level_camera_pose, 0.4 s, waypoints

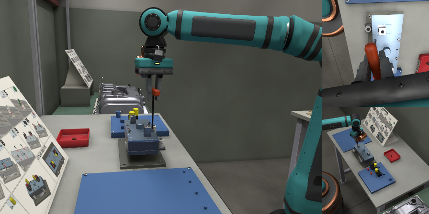R -19 157 798, 0 100 0, -93 0 -38, 17. Camera 1241, 1 23 97, 100 -3 0
R495539450500600500407500462017

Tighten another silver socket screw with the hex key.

R495539449500600500418500558000
